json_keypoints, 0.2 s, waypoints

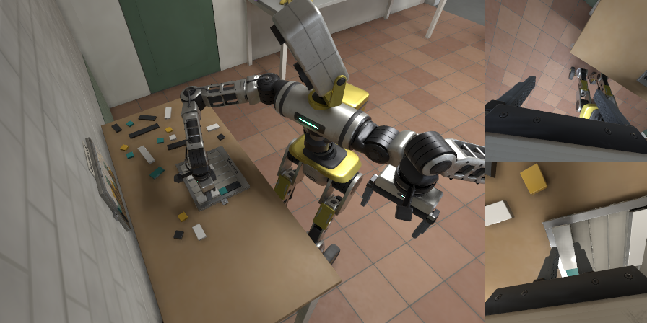R 418 -217 43, -1 1 -100, -31 -95 0, 29. L 301 349 377, 0 0 -100, 0 -100 0, 110. Base. Camera 757 369 975, -44 -48 -75, -69 72 -5
{"right": {"points": [418.9, -217.5, 163.1, 425.9, -193.6, 43.2, 410.7, -240.1, 43.0]}, "left": {"points": [300.5, 349.2, 497.0, 300.7, 284.1, 377.1, 300.5, 414.1, 377.0]}, "base": [0.0, 0.0, 0.000]}

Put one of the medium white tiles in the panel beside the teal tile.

{"right": {"points": [418.0, -217.8, 159.6, 423.5, -198.5, 39.6, 411.3, -235.7, 39.5]}}
